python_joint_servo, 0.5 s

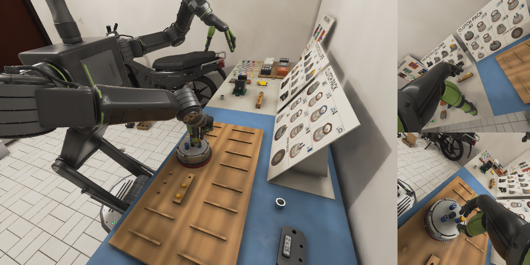R joints 106 38 -120 94 -47 43 125, 477 -93 104, 1 0 -100, 4 100 0, 23, tips 14 28 125, 23 66 126, 6 66 126, -10 41 62, -22 40 56. L joints 91 58 -56 105 73 -97 40, 495 292 317, 0 0 -100, -100 0 0, 96, tips 15 12 123, 21 -106 124, 4 -106 125, -13 -107 122, -28 -104 102. Torso joints 375. Base. Camera 624 -566 505, -23 77 -60, 97 24 -7
right.servo_j([1.852, 0.662, -2.086, 1.641, -0.816, 0.756, 2.174])
right.gripper.move(0.023)
right.move_thumb(0.014, 0.028, 0.125)
right.move_index(0.023, 0.066, 0.126)
right.move_middle(0.006, 0.066, 0.126)
right.move_ring(-0.010, 0.041, 0.062)
right.move_little(-0.022, 0.040, 0.056)
left.servo_j([1.596, 1.020, -0.976, 1.839, 1.283, -1.696, 0.706])
left.gripper.move(0.096)
left.move_thumb(0.015, 0.012, 0.123)
left.move_index(0.021, -0.106, 0.124)
left.move_middle(0.004, -0.106, 0.125)
left.move_ring(-0.013, -0.107, 0.122)
left.move_little(-0.028, -0.104, 0.102)
torso.move(0.375)
base.move(0.000, 0.000, 0.000)

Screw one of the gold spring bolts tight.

right.servo_j([1.689, 0.434, -1.893, 1.221, -0.734, 1.418, 1.401])
right.gripper.move(0.022)
right.move_index(0.023, 0.065, 0.125)
right.move_ring(-0.010, 0.041, 0.065)
right.move_little(-0.022, 0.040, 0.058)
